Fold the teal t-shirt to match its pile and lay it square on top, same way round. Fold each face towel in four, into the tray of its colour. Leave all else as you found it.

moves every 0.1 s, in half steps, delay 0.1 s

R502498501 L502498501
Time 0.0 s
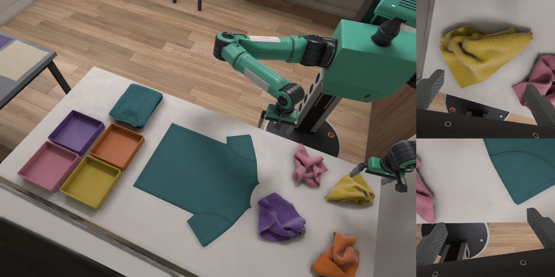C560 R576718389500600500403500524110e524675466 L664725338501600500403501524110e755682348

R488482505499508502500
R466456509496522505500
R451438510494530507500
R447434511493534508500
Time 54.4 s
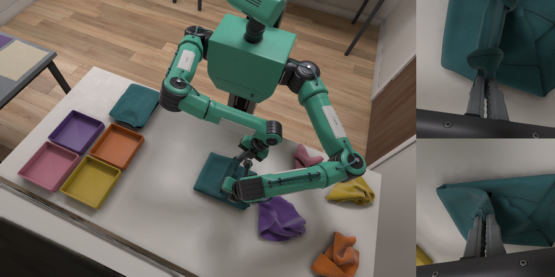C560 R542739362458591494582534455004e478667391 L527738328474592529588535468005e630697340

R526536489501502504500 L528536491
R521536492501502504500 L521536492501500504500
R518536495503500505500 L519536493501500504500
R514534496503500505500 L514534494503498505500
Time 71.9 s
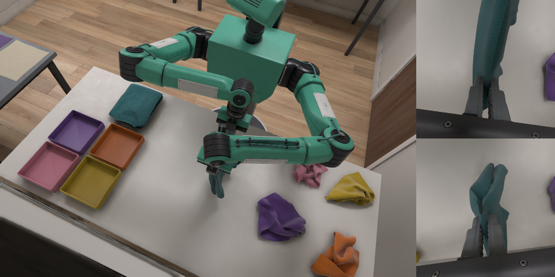C560 R525701366491597478593500462008e443650410 L513701336507598516593500462008e600663341

R467488490500474500500 L494488484500474500500
R460486488500470500500 L492486479498470499500
R460486488500470500500 L492488479498470499500
R462486489500470500500 L493486481500470500500
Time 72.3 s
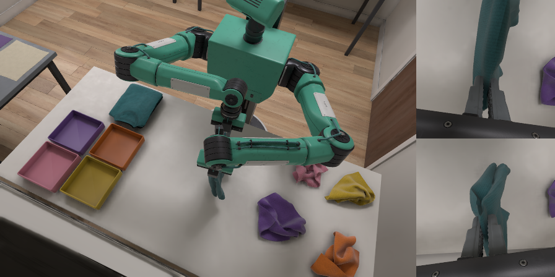C560 R518699364496597476598500482008e435653413 L511698332503599517598500482008e599662341

R462488487500470500500 L494486484500470500500
R461486484500470500500 L494486484500470500500e494488505
R461486484500470500497 L495486482500470500500
R461486484500470500500 L494486484499470502500
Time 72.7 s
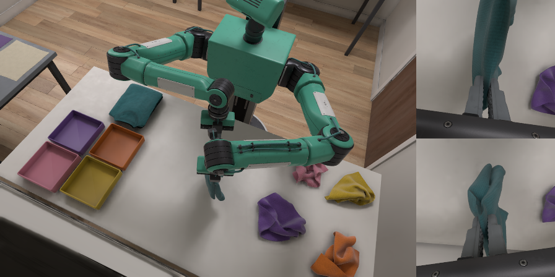C560 R509696360501597476600500504007e428657417 L510696328500598518600500503007e599660342

R461488482500472500500 L496486486498470501500
R461486482500470500500 L496486486498470499500
R463486483500470500500 L496488486500470500500
R462492480500470500500 L493492488500470500500
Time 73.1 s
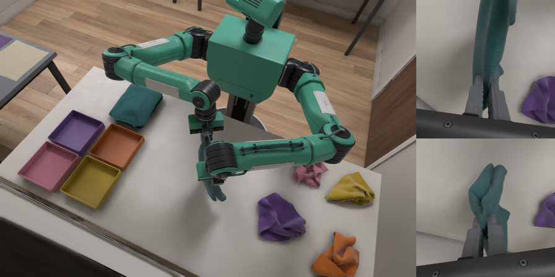C560 R502694356506597477597500523007e423660420 L509694325496599517597500522007e598659342

R463498478500470500500 L495496488500470500500
R463498477500470500500 L495498490500470500500
R463498477500470500500 L495498490500470500500e495494503
R465498477498470499500 L495498490500470500500e495492503
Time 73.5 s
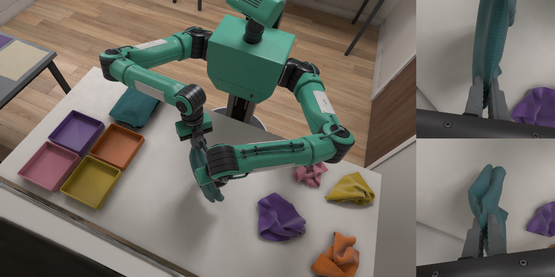C560 R494693351511597479590500543007e420664422 L508693322493598516590500543007e598658342

R465498477498470499500 L492496491500470500500
R464498475500470500500 L492496493500470500500
R464498475499470502500 L492498493500470500500
R466498473499470502500 L492498493500470500500
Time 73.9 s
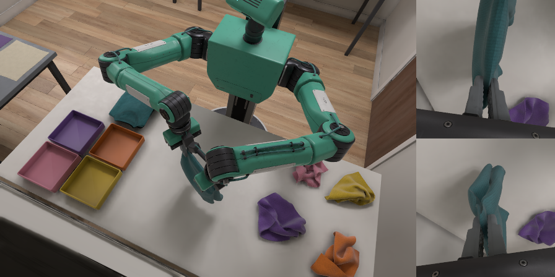C560 R486693345515597481579499562007e419667422 L506693320490598514579500562007e598657343

R468498474500470500500 L493498496500470500500
R469498472500470500500 L491498495498470499500
R467498471500470500500 L491498495498470499500e493492504
R469498472500470500500 L488498497500468500500e491492503
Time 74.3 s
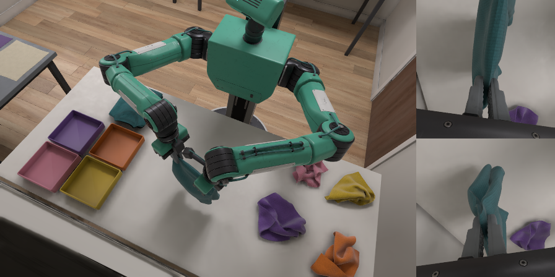C560 R479693339519597485563500577007e420670420 L503693319487599511564500577007e597656343

R471498471498470499500 L488498498500470500500e489496503
R471498471498470499500 L488498498500470500500e489498503
R471498472499472502500 L488498498500472500500e489498503
R482498482499482502500 L494496500499482502500e491496502
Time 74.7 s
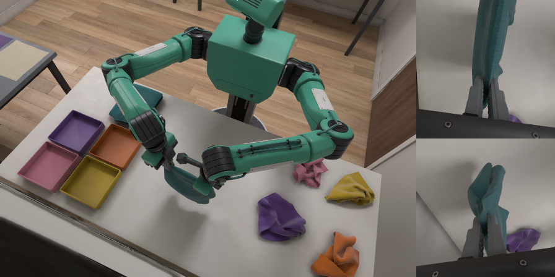C560 R472693332522597489545499589007e423671417 L501693318485599508545500589007e596655344

hold
L504498501
hold
hold
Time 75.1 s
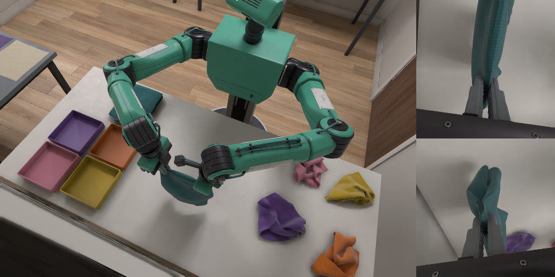C560 R471693331522597490541500591007e423671417 L500693317484598507540500591007e596654344

hold
hold
L504498501
hold
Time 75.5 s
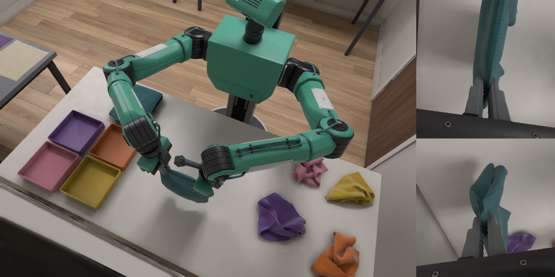C560 R471693331522597490541500591007e423671417 L500693317484598507541500591007e596654344

R500496500
hold
R501498502
hold
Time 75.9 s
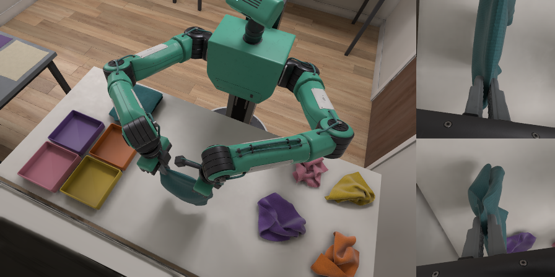C560 R471693330522597490541500591007e424670417 L500693317484598507541500591007e596654344

B500499500
B498494500
B494487500
L498496506 B491478500
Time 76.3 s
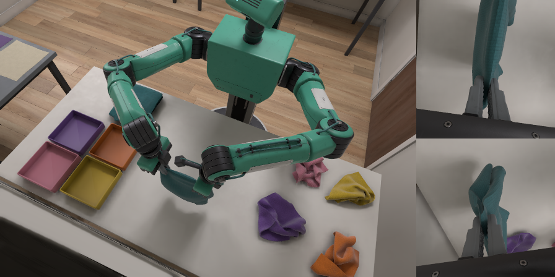C560 R470694331522597490541500591007e422671418 L500694318484598507541500591007e594654346

B488470500
B485463500
B481456500
B479450500
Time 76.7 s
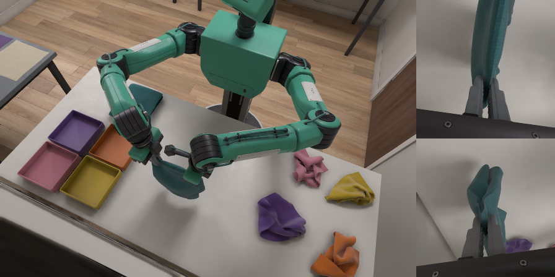C560 R460693342522597490541500591007e410670430 L489693329484598507541500591007e583654358

B477445500
B476441500
B474437500
B473435500
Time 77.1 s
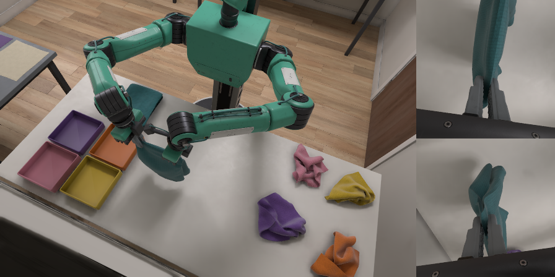C560 R443693360522597490541500591007e392670449 L472693347484598507541500591007e565654377

B472434500
B472432500
B473433500
R499498502 B473435500
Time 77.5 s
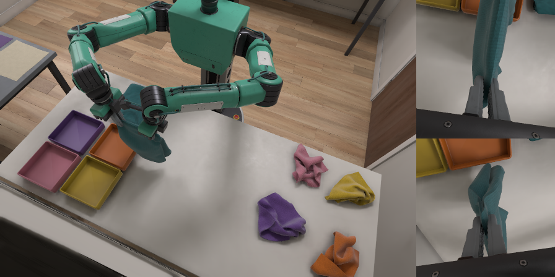C560 R419693385522597490541500591007e371671471 L448693372484598507541500591007e544654399

B474439499
B476442499
B478446500
B480451500
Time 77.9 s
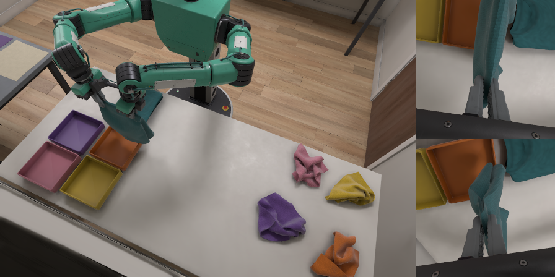C560 R402693403522597490541500591007e353671491 L431693390484598507541500591007e525654418

B483457500
B486465500
B488472500
B491480500
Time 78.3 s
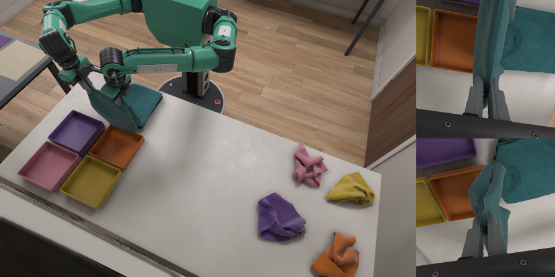C560 R389693416522597490541500591007e341671503 L418693403484598507541500591007e513654430

B495488500
hold
hold
hold
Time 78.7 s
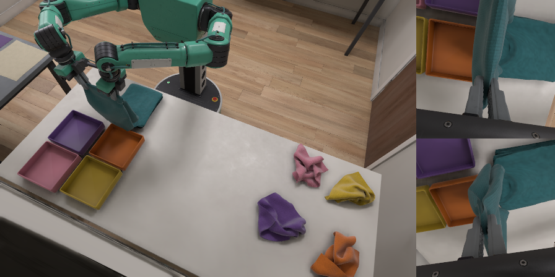C560 R386693420522597490541500591007e339671505 L415693406484598507541500591007e511654433

hold
hold
hold
hold
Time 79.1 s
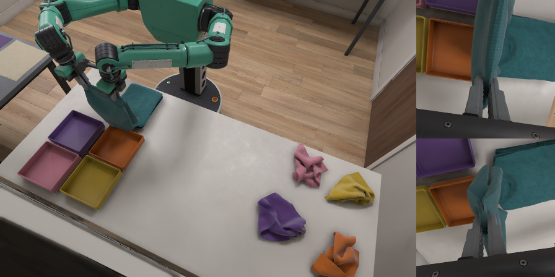C560 R386693419522597490541500591007e339671506 L415693406484598507541500591007e511654433

hold
L501498502
hold
hold
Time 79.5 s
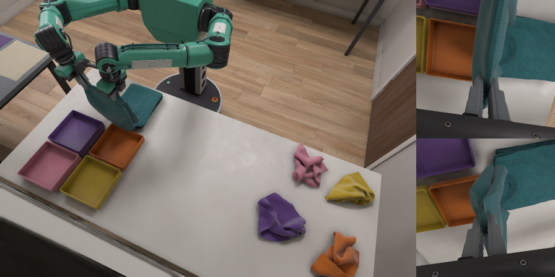C560 R386693419522597490541500591007e339671505 L415693406484598507541500591007e511654433

hold
hold
hold
hold
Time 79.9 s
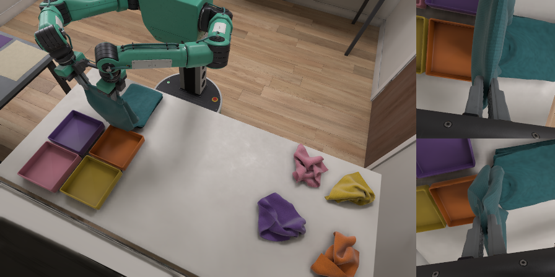C560 R386693419522597490541500591007e339671505 L415693406484598507541500591007e511654433

hold
hold
hold
hold
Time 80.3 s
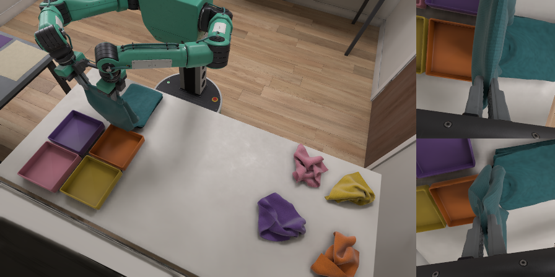C560 R386693419522597490541500591007e339671505 L415693406484598507541500591007e511654433

hold
R495500488 L498500487e486498498
R491502472 L491504472
R490506464 L489506466
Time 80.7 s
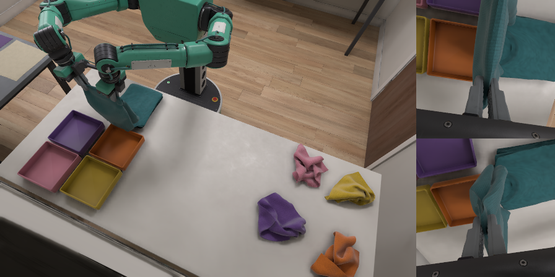C560 R385693416522597490541500591007e340670504 L414693403484598507541500591007e509654433

R487508465 L490508464
R487502465 L489504466
R489502467 L491504468
R492508477 L492510477
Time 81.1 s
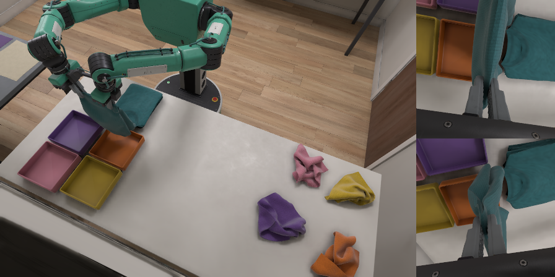C560 R382695408522597491541500591007e346670499 L411695396484598507541500591007e503656433

R494516486 L494516484
R495518490 L495518488
R496518493 L496518493
R502520507498500501500 L504520507498498501500
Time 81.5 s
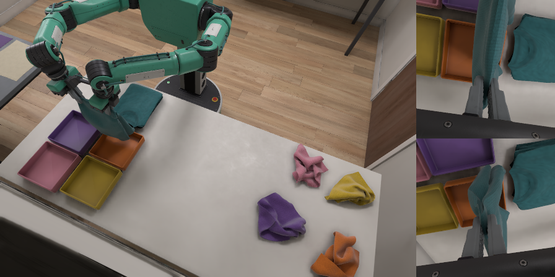C560 R381700405522597490541500591007e347671498 L410700393484598507541500591007e501659432

R510522524496500501500 L512522522496498501500
R514522531495500503500 L516522532496498501500e533500495
R513520533495500503500 L515520534495498503500
R515520534496500501500 L515518534495498503500
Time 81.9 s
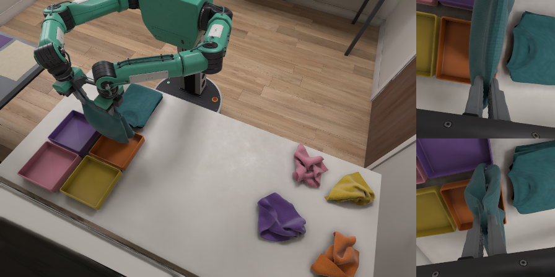C560 R383704410520597487541503591007e341675502 L412704398483598504540504592007e508659431

R516518536496502501500 L517516534495500503500
R514514538495502503500 L516514536495500503500
R516512538495500503500 L518514539495498503500
R516514538495500503500 L518514539496498501500
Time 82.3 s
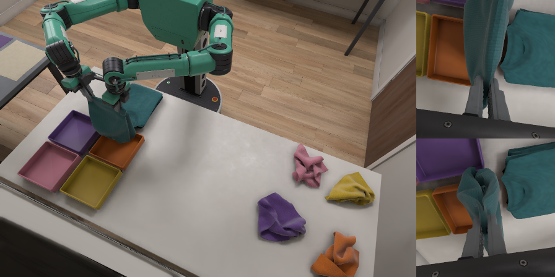C560 R387708418519597483542507590007e335677507 L416708405481598500539508592007e516660430

R516514536495500503500 L518514537496498501500
R516514536495500503500 L516514536495498503500e523496501
R516516538495502503500 L516516536495498503500
R516520538495502503500 L516518538495500503500
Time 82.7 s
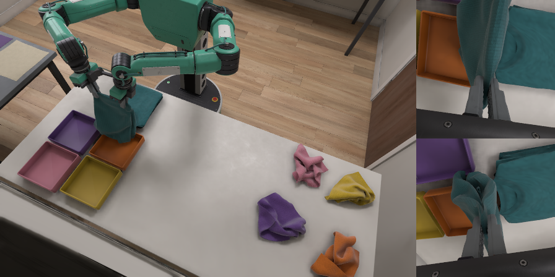C560 R390712425517596479543512590007e330679512 L419712412479598496538512592007e522659430

R514522538493500502500 L518522537493500502500
R516524536493500502500 L518524537493498502500
R516524536493502502500 L516524536493498504500
R516524536493502504500 L516524536493498504500
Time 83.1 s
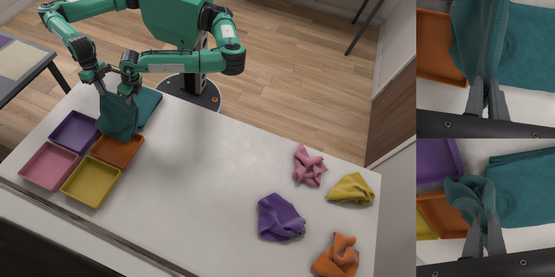C560 R393717432515596475544517588007e326682517 L422717420477597491537518591007e528660430

R516524538493502504500 L516524538493498502500e516500501
R516524538493502504500 L518524539493498502500e514498502
R516524538493502502500 L516524538493498502500e515504500
R516526536495500503500 L516524536493498502500e513506500
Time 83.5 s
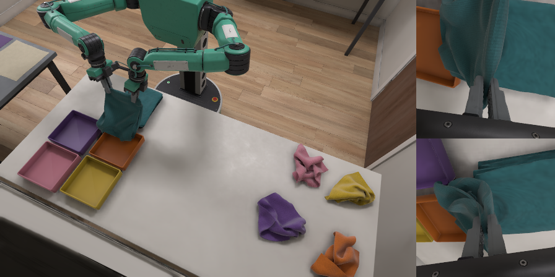C560 R397723441512594469545523586007e323684521 L426723428475596485535524590007e532660431

R514524536493500504500 L516524536493498502500e513504500
R516524536493502504500 L518524537493498504500e510504501
R516524538493502504500 L518524539493500504500e508504500
R515522534493502504500 L515522534493500504500
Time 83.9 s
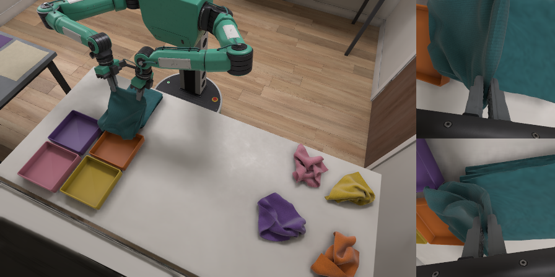C560 R400728447509593464545528585007e322687523 L429728435473594480534529589007e534660431

R512520529493502504500 L512522529493498502500
R512520524493502502500 L512520524493498502500
R511520526493502504500 L512518524493498504500
R511518526493502504500 L512518524493498504500
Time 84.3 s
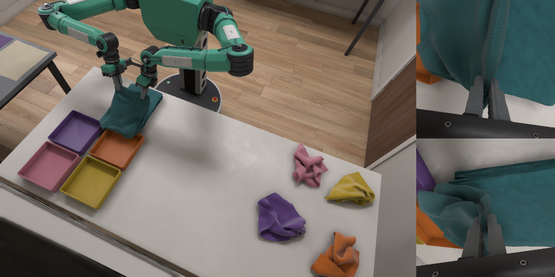C560 R402733453507591459546533582007e320689525 L431733440471592475532534588007e535661431

R511518526493502504500 L513520527493498504500
R511520526493502504500 L513520527493498502500
R511520526491502503500 L511518526491498502500
R512518524491502503500 L511518526491498503500
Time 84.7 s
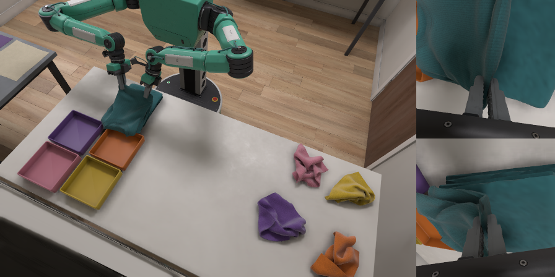C560 R404737458504589454546539580007e320692526 L433737445469590469530540586007e534663430

R509518526493502504500e499510502 L511520526493498504500
R511520526493502504500e500508500 L513520525493498504500
R511520526493502504500 L513518525493498504500
R510518524493502504500 L512518524491498502500
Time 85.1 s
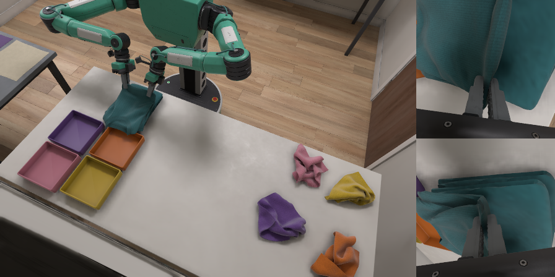C560 R407742463501586449546545577007e320694526 L436742450467587464528546584007e532666429

R509514519493502504500 L508516521491498502500e483504495
R509516519493502504500 L509518519493500502500
R509516519493502504500 L509516517493498504500
R509516519493502504500 L511516520493498504500
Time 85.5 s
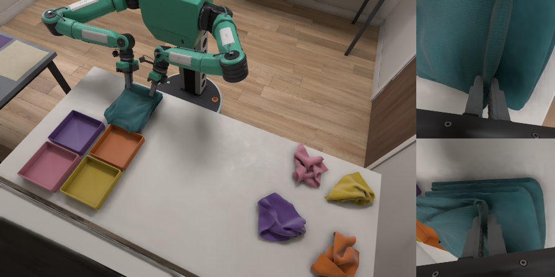C560 R408746467498583444546550573007e321697525 L438746455465584458526552582007e529668428

R509516519493502504500 L509516519493498504500
R509516519493502504500 L509516519493498502500
R507516519493502504500 L509516519493498502500
R504510514
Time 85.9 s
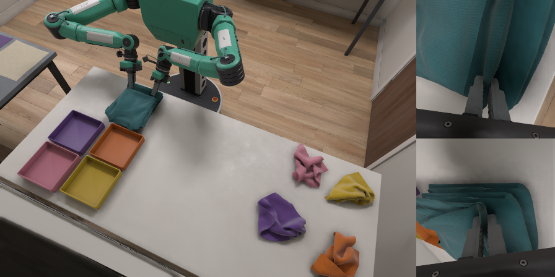C560 R410748470495580440546555569007e322701524 L439748458464581453524556579008e525672427

L504508507
R503508505502500501500 L503506503
hold
hold
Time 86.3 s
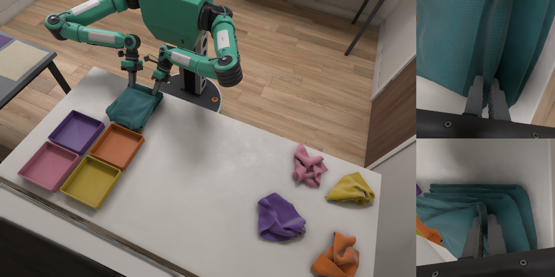C560 R410748471494579438545557569007e323702523 L439748458463580452524558578008e524672427

R503500509505500497500 L505498506
R505496512507498498500 L507494511505500497500
R506496514509498497500 L508496515509500497500
R506500514509498497500 L508500515510502495500
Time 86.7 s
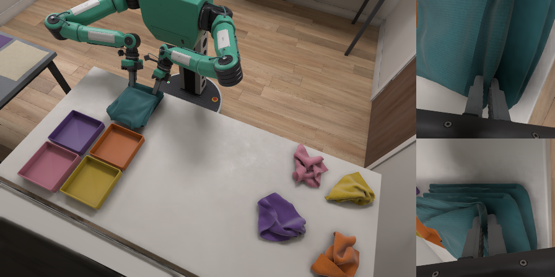C560 R411747473496581441545554571007e322701524 L440748460464581454524555580008e525671427

R506502514509498497500 L506502514510502495500
R506502514509498497500 L506502514510502495500
R504502514509498497500 L507502512509500497500
R505504512509498497500 L507504512509500497500
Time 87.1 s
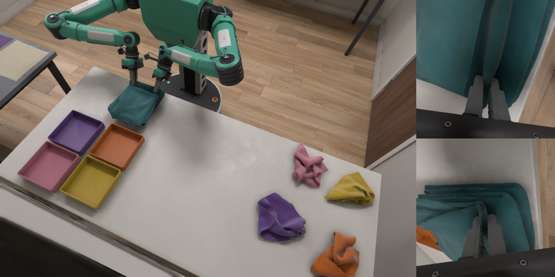C560 R412747475499584446546549575007e322700524 L441748462466585460527550583008e526671428

R505506512509498497500 L507506512509502497500
R503506509509500497500 L505506510509502497500
R502506507 L504506507
hold
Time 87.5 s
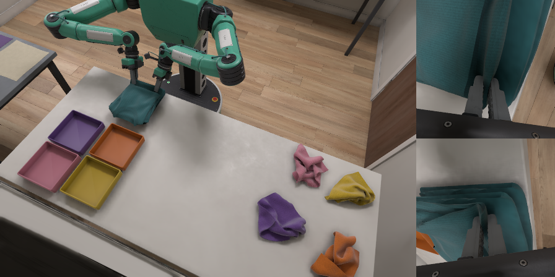C560 R412748476501586449546545576007e322700524 L441748464466587463528546584008e527671428

hold
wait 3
R501498504 L503500503e504492501
R501492504 L503492503
R501488504 L503488503
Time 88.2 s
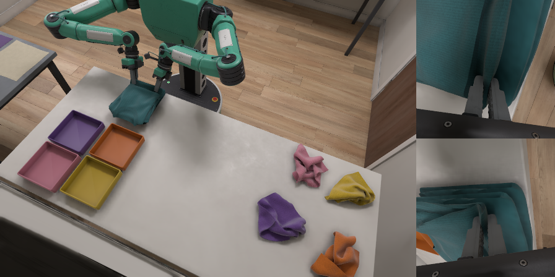C560 R413747477501586449546545576007e322700524 L442747464467587463528546584007e527669428

R501488502 L503488503
R505490506504498499500e498488499 L504490507505500497500
R505494510507498498500e498490501 L505496512507500496500
R504498514507498496500e498496506 L505498512507502496500
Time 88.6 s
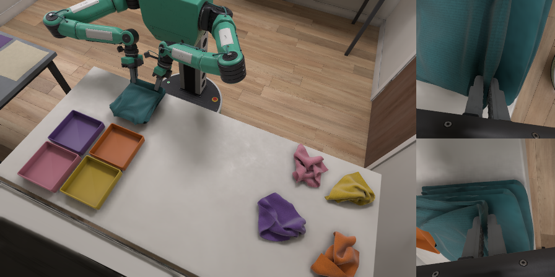C560 R413745477502587451546543578007e322698524 L442745465468588466529544585007e528667428

R506500514507498496500e496500505 L506500514507502496500
R506500514507498496500e499498504 L506500514507502496500
R506498514507498496500 L506500514507502496500
R506498514507498496500 L507500512509500498500
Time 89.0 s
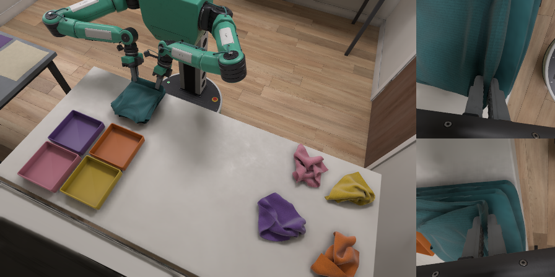C560 R414745480505590456546537581007e321697525 L443746467470591471532538587007e529667428

R507500512507498498500 L507500512509500498500
R504500507504498499500 L505500510
hold
hold
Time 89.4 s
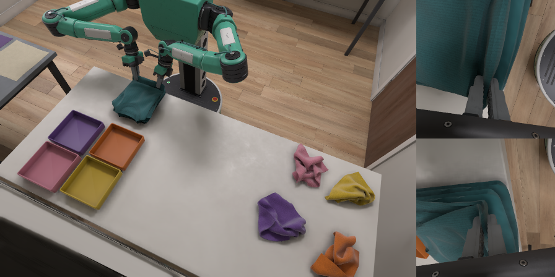C560 R415745482507591459545534583007e321697525 L444746469471592475532534588007e530667428

hold
R501504502 L502504501
R501508502 L502508501
R501510502 L501508502498500499500
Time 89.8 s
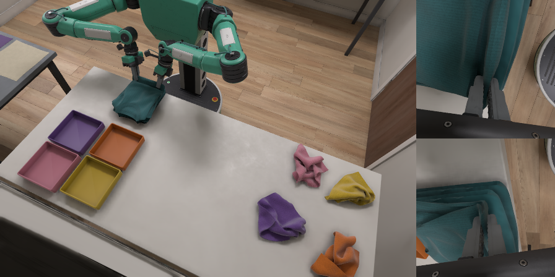C560 R415746482507591459545534583007e321698525 L444746469471592475532534588007e530668428

R499508502499500502500 L501508502
R499510502 L500510500
R500510500498502501500 L500512500500500500500
R497508495496502501500 L499510496498498501500
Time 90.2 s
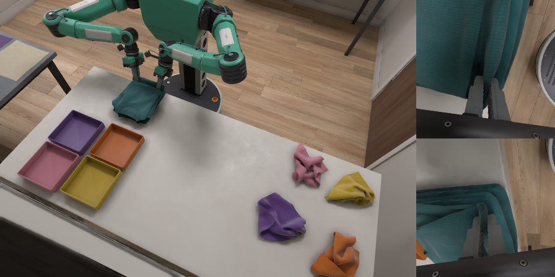C560 R415747482506590458545535582007e321699525 L444748469470592474532536588007e528669428

R495508488495502503500 L497508489495498503500
R492506483495502503500 L494506484493498502500
R492506483495502503500 L493506481493498502500
R494504484495502503500 L494506484495498503500
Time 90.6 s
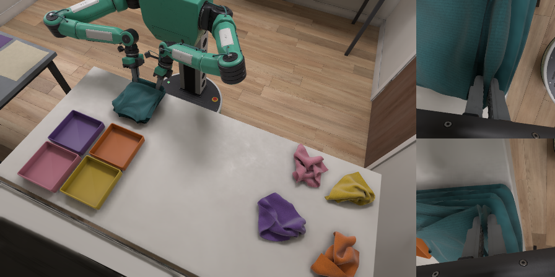C560 R414748479504588454546540579007e321700525 L442748466469590469530541586007e528670428

R494502486494502505500 L496504484495498503500
R494504484494502505500 L496504484493498502500
R494504486495502503500 L496502486493498502500
R495502490 L497504491
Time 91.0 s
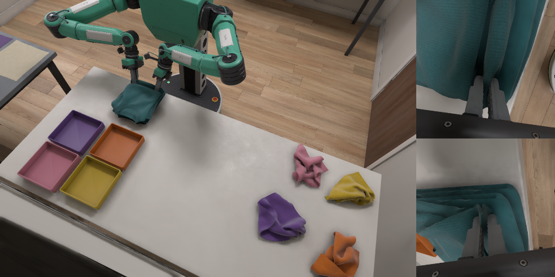C560 R413748476502587450546544577007e322700525 L441748464467588465529545585007e527670428

R497502497498500501500
R498504499
hold
hold
